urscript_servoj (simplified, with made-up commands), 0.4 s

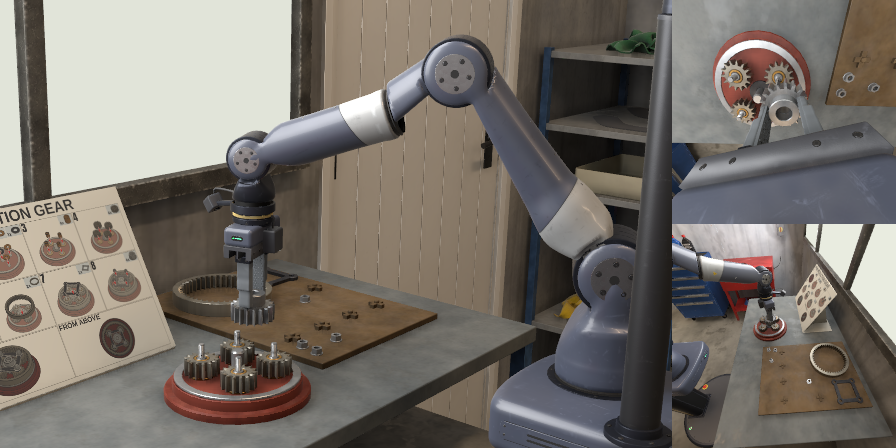R joints -26 46 64 0 70 8, 551 242 146, 1 0 -100, 31 -95 0, 39. Torso joints 542. Base. Camera -532 1414 673, 60 -76 -25, -78 -62 2
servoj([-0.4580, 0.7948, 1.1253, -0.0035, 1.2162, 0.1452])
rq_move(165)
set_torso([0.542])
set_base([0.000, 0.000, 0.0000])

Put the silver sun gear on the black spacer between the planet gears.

servoj([-0.5523, 0.8460, 1.0924, -0.0039, 1.2000, 0.2160])
rq_move(254)
set_base([0.000, 0.000, 0.0002])
